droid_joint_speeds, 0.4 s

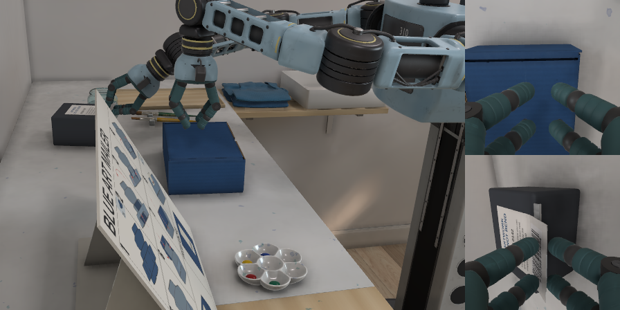R joints 80 25 -87 61 -137 51 57, 758 -187 90, 75 -6 -65, -65 6 -76, 7, tips 19 -10 131, 19 13 131, -19 11 131, -19 -11 131. L joints 91 18 -78 64 -96 100 46, 579 99 150, 3 -1 -100, 100 1 3, 13, tips 18 15 131, 19 -14 131, -19 -14 131, -19 14 131. Torso joints 638. Base. Camera 657 1097 486, -15 -91 -38, -99 14 5

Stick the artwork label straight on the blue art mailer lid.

[0.01, -0.02, 0.01, -0.03, 0.02, 0.00, -0.03, 1.00, 0.000, 0.008, -0.001, 0.000, -0.011, 0.000, 0.000, -0.011, 0.000, 0.000, 0.011, 0.000, 0.00, 0.00, 0.00, 0.00, 0.00, 0.00, 0.00, 0.87, 0.000, 0.000, 0.000, 0.000, 0.000, 0.000, 0.000, 0.000, 0.000, 0.000, 0.000, 0.000, 0.000, 0.000, 0.000, 0.000]
